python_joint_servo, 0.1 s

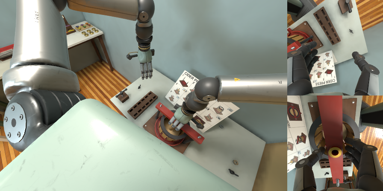R joints 107 13 -117 124 -63 2 30, 366 -41 246, -2 -1 -100, -97 23 1, 54, tips 0 -37 145, 23 35 147, 0 35 146, -23 35 147. L joints 125 46 -123 110 -75 19 14, 508 274 372, 1 -1 -100, 71 70 0, 95, tips 0 57 145, 23 -56 147, 0 -56 147, -23 -56 147. Torso joints 848. Base. Camera 114 38 800, 45 28 -85, 52 -85 0
right.servo_j([1.859, 0.235, -2.035, 2.166, -1.091, 0.034, 0.531])
right.gripper.move(0.054)
right.move_thumb(0.000, -0.037, 0.145)
right.move_index(0.023, 0.035, 0.147)
right.move_middle(0.000, 0.035, 0.146)
right.move_ring(-0.023, 0.035, 0.147)
left.servo_j([2.175, 0.807, -2.152, 1.917, -1.303, 0.333, 0.245])
left.gripper.move(0.095)
left.move_thumb(0.000, 0.057, 0.145)
left.move_index(0.023, -0.056, 0.147)
left.move_middle(0.000, -0.056, 0.147)
left.move_ring(-0.023, -0.056, 0.147)
torso.move(0.848)
base.move(0.000, 0.000, 0.000)

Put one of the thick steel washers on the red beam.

right.servo_j([1.872, 0.235, -2.034, 2.172, -1.088, 0.043, 0.537])
left.gripper.move(0.096)
